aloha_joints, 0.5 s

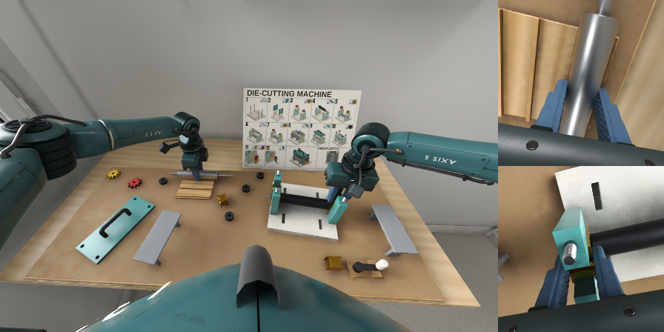R joints 85 54 -100 106 -96 78 61, 434 -243 91, -2 1 -100, 14 99 1, 27. L joints 83 28 -105 64 -88 71 -54, 568 204 37, -1 1 -100, 100 -2 -1, 31. Torso joints 460. Base. Camera 111 3 540, 71 2 -71, 3 -100 0
[1.446, 0.480, -1.841, 1.119, -1.536, 1.242, -0.937, 0.28, 1.484, 0.942, -1.737, 1.858, -1.668, 1.361, 1.068, 0.24, 0.460, 0.000, 0.000, 0.000]

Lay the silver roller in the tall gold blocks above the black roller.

[1.587, 0.476, -1.817, 1.283, -1.499, 1.356, -0.303, 0.00, 1.529, 0.966, -1.673, 1.895, -1.617, 1.450, 1.072, 0.38, 0.460, 0.000, 0.000, 0.000]
